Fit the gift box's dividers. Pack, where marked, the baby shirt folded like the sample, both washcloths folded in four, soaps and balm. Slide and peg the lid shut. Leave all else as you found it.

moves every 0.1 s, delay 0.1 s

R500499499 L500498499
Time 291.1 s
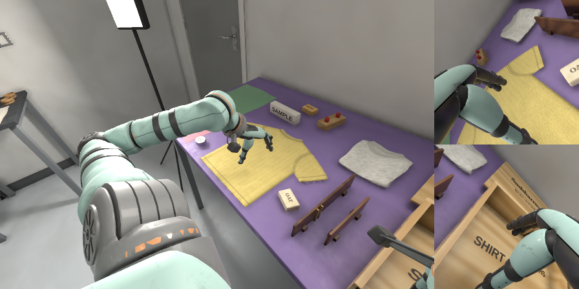C541 R570599271500600500590500543080t513490603i518589604m503590605e572502213 L514602351500600500410500457081t513510603i518411604m503411605e420570333 E564537

E491501
E469504
R499498498 L499498498 E438507
E405511
E379514
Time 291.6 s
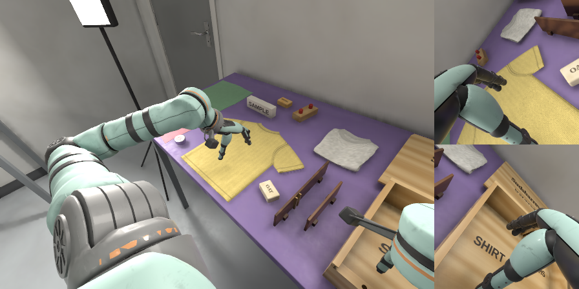C543 R561598282500600500582500557080t513490603i518589604m503590605e573502225 L493601351500600500418500443081t513510603i518411604m503411605e404569319 E555538

E362517
E358517
E366516
E386514
E416510
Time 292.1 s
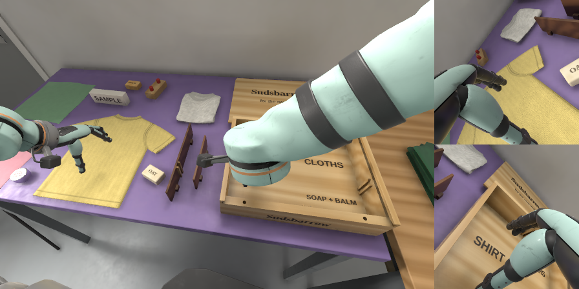C553 R504594311500600500517500598080t513490603i518589604m503590605e552498279 L407598312500600500483500402081t513510603i518411604m503411605e366565226 E510544

E451506
hold
hold
hold
hold
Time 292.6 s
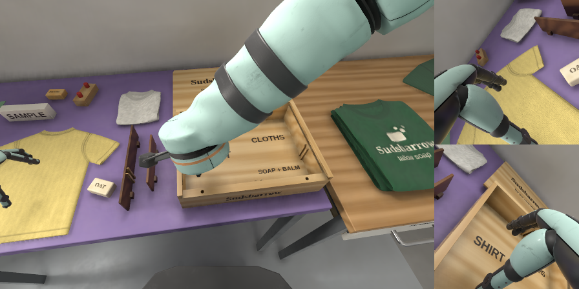C554 R489594311500600500501500600080t513490603i518589604m503590605e543498288 L394597296500600500499500400081t513510603i518411604m503411605e368565204 E500545

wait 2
R505494500
R510488501
R515483502
R519478503
R523474504
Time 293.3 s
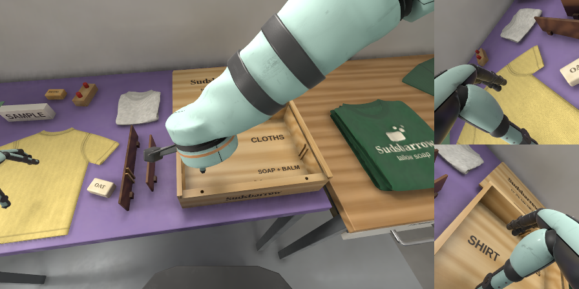C554 R494589312500600500500500600080t513490603i518589604m503590605e550493285 L394597296500600500499500400081t513510603i518411604m503411605e368565204 E500545

R524473505
R523474504
R520476503
R516481503
R511486502
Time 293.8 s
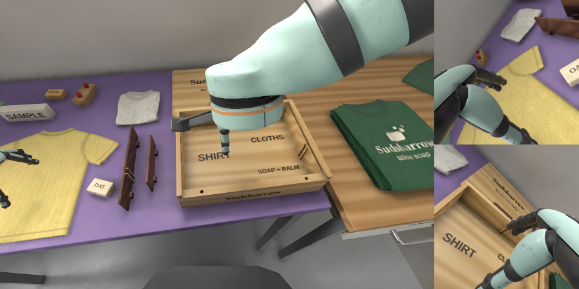C554 R505575315500600500500500600080t513490603i518589604m503590605e565486279 L393597296500600500499500400081t513510603i518411604m503411605e368565204 E500545

R506493500
R503497499
hold
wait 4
R502498498
hold
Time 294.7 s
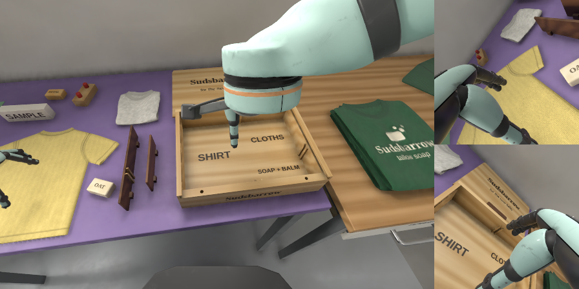C554 R507573315500600500501500600080t513490603i518589604m503590605e567486278 L393597296500600500499500400081t513510603i518411604m503411605e368565204 E500545

R501498499
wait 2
R501499498
R499501496498501503500
R494504492494503506500e502504504
R490507487490504510500e502506506
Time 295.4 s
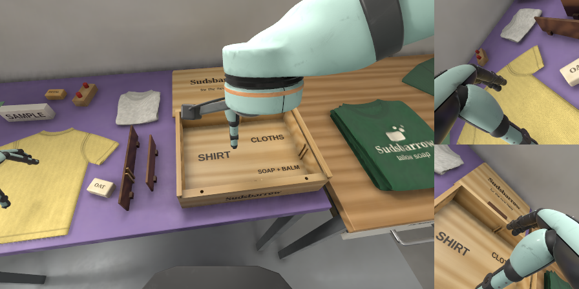C554 R507573314497600497502503600080t513490603i518589604m503590605e568486278 L393597296500600500499500400081t513510603i518411604m503411605e368565204 E500545

R484509482485506515500e506510510
R479508477480509519500e509515513
R474505473476512522500e511519515
R470500471471515526500e514522516
R465492472467519530500e516526517
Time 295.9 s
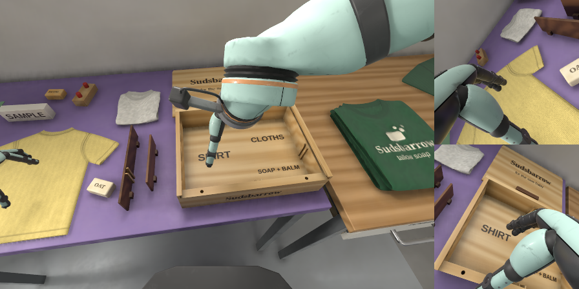C554 R494577302462586467511540591080t513490603i518589604m503590605e573494285 L393597296500600500499500400081t513510603i518411604m503411605e368565204 E500545

R463481475463523533500e518530517
R464470483459526534500e521532516
R467459496455530536500e523536515
R474451512452534537500e524540513
R485447530448537537500e527543510
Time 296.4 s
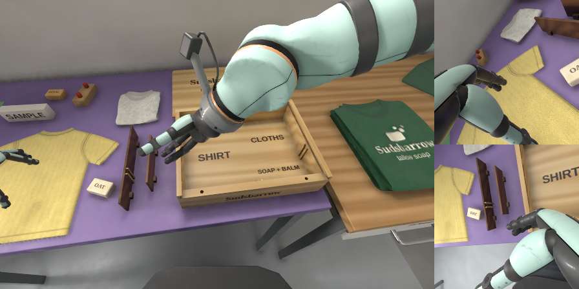C554 R472560294408511463499595532080t513490603i518589604m503590605e583511293 L393597296500600500499500400081t513510603i518411604m503411605e368565204 E500545

R499448547445539537500e527544507
R515455562444540537500
R531466572443541536500
R545481574443540534500e525541496
R554495570444538533500e523540494
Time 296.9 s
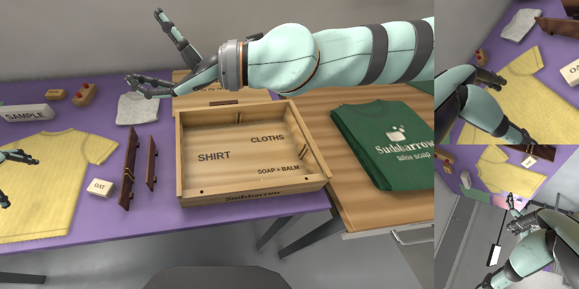C554 R476537324423457547439572466080t513490603i518589604m503590605e594528293 L393597296500600500499500400081t513510603i518411604m503411605e368565204 E500545

R560509561445537531500e519537493
R563520549447535529500e517533491
R562529535449532527500e517529489
R558535521450530525500e514526489
R553539508452527522500e514524488
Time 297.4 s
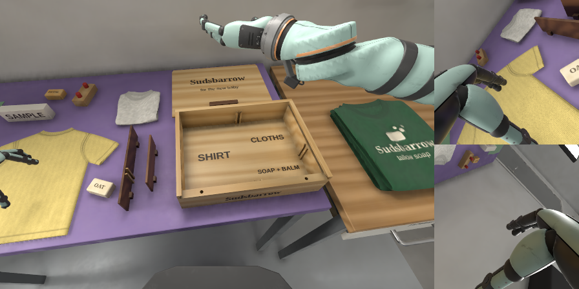C554 R513548357494525597401487497080t513490603i518589604m503590605e606548287 L393597296500600500499500400081t513510603i518411604m503411605e368565204 E500545

R548538496456523519500e513521487
R542535487459520516500e512519487
R538531481461517513500e511516487
R534526477465515511500e510514487
R530520476470513508500e509512488
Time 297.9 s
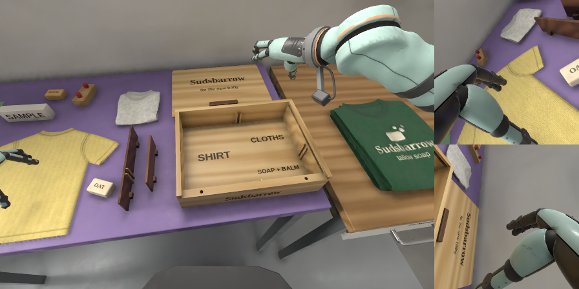C554 R537569351506587549417477551080t513490603i518589604m503590605e613558280 L393597296500600500499500400081t513510603i518411604m503411605e368565204 E500545

R528516476474510506500e508510489
R525511478477508504500e508508489
R521507481482506503500e506505491
R517504484486504502500e505504493
R512503487490503501500e503504495 L500499499
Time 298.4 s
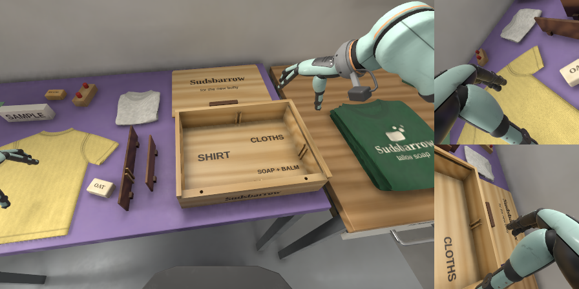C554 R549577339501599510428494569080t513490603i518589604m503590605e617562275 L393597296500600500499500400081t513510603i518411604m503411605e368565204 E500545

R507501492494502501500e502502497
R504499496e500500499
hold
hold
hold
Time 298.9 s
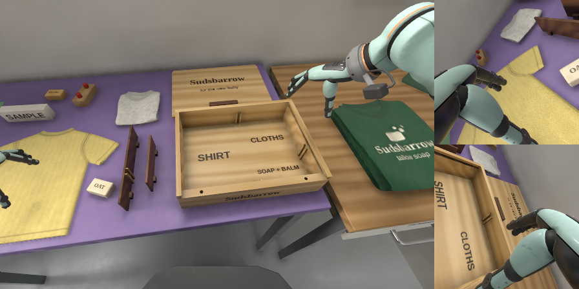C554 R552578335500600500430500571080t513490603i518589604m503590605e618563273 L393597296500600500499500400081t513510603i518411604m503411605e368565204 E500545

L504499501500503500500t500499500i500501500m500501500
L508499503500507500500t500494501i500506501m500507500
L511500505500510500500t500489501i500512501m500512500
R500499499 L514500507500513500500t500485501i500514501m500512500
L517500508501516500500t500487500i500512500m500512500
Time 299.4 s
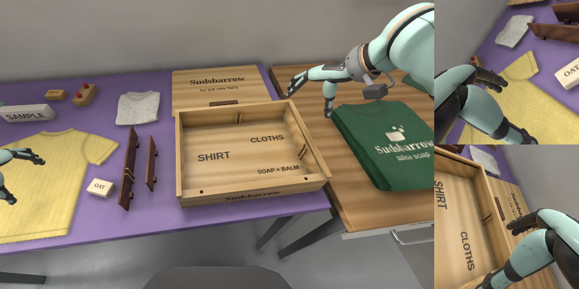C554 R552578335500600500430500571080t513490603i518589604m503590605e618563273 L397598298500600500488500401071t513503604i518420606m504419605e366564208 E500545

L519501509501517500500t500488500i500511500m500512500
L519501510500518500500t500489500i500510500m500512500
L519501510500518500500t500490500i500505500m500503500
L519501509500518500500t500498500i500501500m500501500
L519500509500518500500t500498500i500503500m500502500e498500523
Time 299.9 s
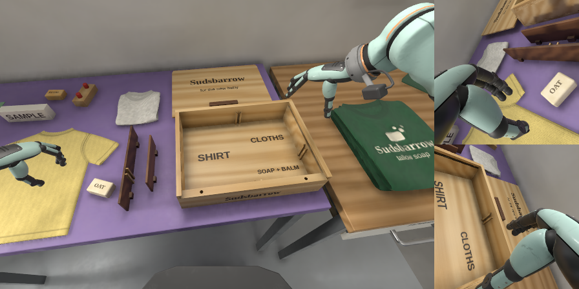C554 R552578335500600500430500571080t513490603i518589604m503590605e618563273 L407599304499600500456500410040t513486605i518434606m504433605e365562219 E500545

L519500510500517499500t501486497i500512498m500508499
L519501510500517499500t500499500i500502500m500502500
L520501509501518500500m500501500
L520501509501518500500
L519500510500518500500
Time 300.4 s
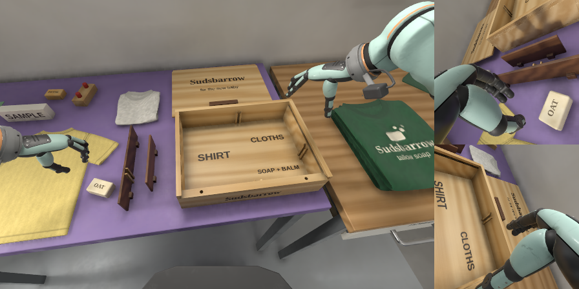C554 R552578335500600500430500571080t513490603i518589604m503590605e618562273 L418600309499600500428500431034t513483604i518437605m504436605e365563233 E500545

L519501510500518499500t500502500
L519501510500517499500
L519501509500517500500
L519501509501518500500
L519500509501518500500
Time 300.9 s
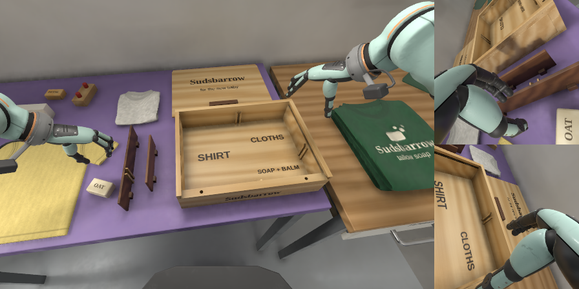C554 R552578335500600500430500571080t513490603i518589604m503590605e618562272 L428602315499600500409499459037t513486605i518436606m504436605e369568248 E500545

L518500509500516500500
L516500508500514500500
L512500505500511500500
L509500503500508500500
L505499501
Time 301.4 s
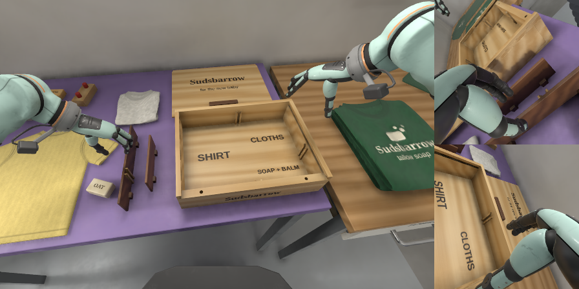C554 R552578335500600500430500571080t513490603i518589604m503590605e618562272 L436603319499600500401499484037t513486605i518436606m504436605e374572258 E500545

hold
hold
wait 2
L499498499
hold
L500498498
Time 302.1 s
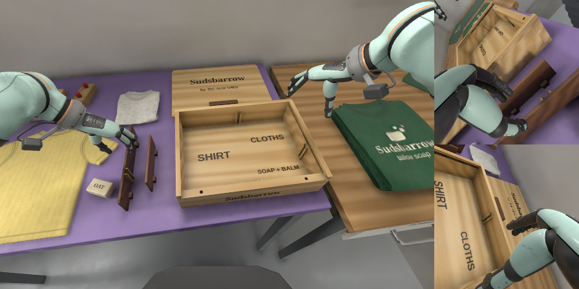C554 R552578335500600500430500571080t513490603i518589604m503590605e618562272 L437603320500600500401500487037t513486605i518436606m504436605e375572260 E500545

hold
L500498499
hold
L500500499
L500502499
L500504499
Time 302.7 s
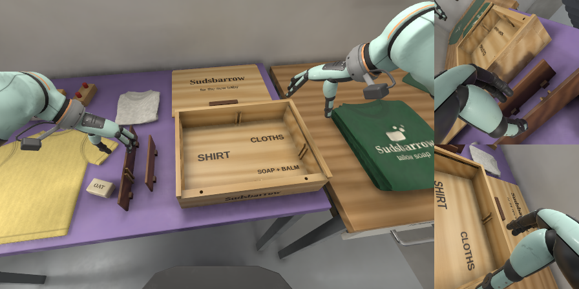C554 R552578335500600500430500571080t513490603i518589604m503590605e618562272 L437603320500600500401500487037t513486605i518436606m504436605e375572260 E500545

L501504499
L501504499
L500504499
L500504499
L500504499
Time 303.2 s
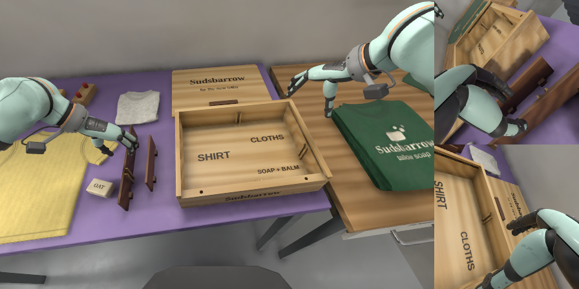C554 R552578335500600500430500571080t513490603i518589604m503590605e618562272 L437606320500600500401500487037t513486605i518436606m504436605e375574259 E500545

L500504499
L500504499500501499500
L500504499
L500504499
L501504499
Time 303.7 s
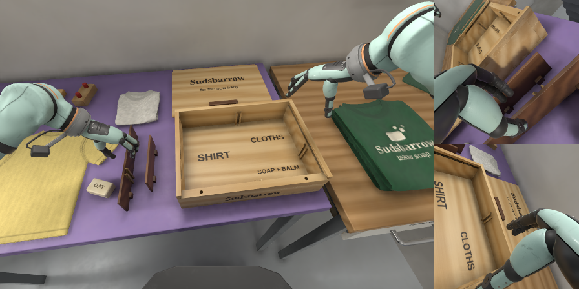C554 R552578335500600500430500571080t513490603i518589604m503590605e618562272 L437609320501600500401501487037t513486605i518436606m504436605e376576259 E500545

L501504499
L500504499
L500504499e503508499
L500504499
L500504499
